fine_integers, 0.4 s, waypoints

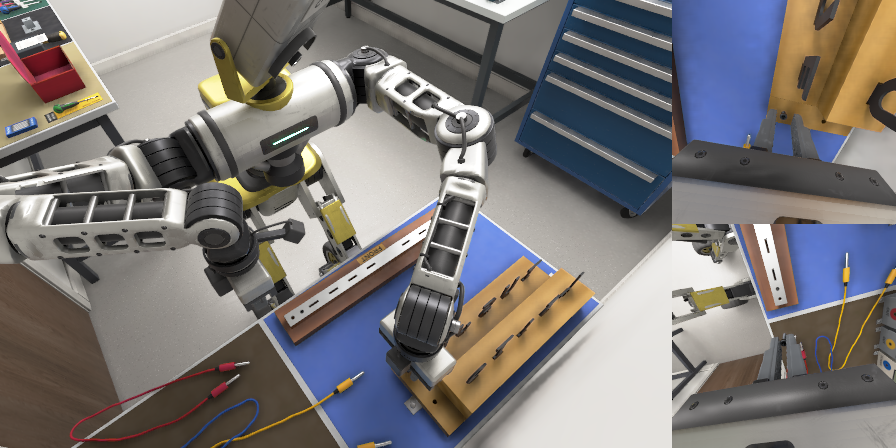R 313 -195 897, 0 0 -100, 100 0 0, 9. L 511 -39 778, 0 0 -100, 100 4 0, 22. Base. Camera 631 -213 1439, -53 29 -79, 56 82 -7
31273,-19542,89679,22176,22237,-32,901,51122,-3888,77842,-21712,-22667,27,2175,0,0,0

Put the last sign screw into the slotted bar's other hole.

31265,-19541,89694,22174,22236,-32,0,51106,-3911,77047,-21827,-22590,-9,2175,-9,3,1
